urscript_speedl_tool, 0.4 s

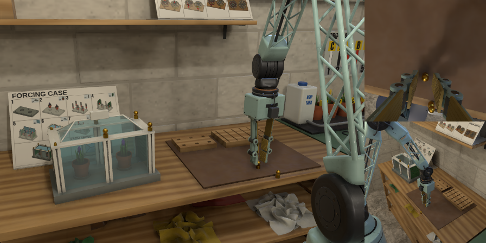R 292 494 1066, 0 100 0, 90 0 44, 32. Camera 550, 0 32 95, 100 -1 0

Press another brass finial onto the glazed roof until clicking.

speedl(in_tool([0.000, 0.000, 0.040, 0.00, 0.00, 0.00]), a=5)
rq_move(208)
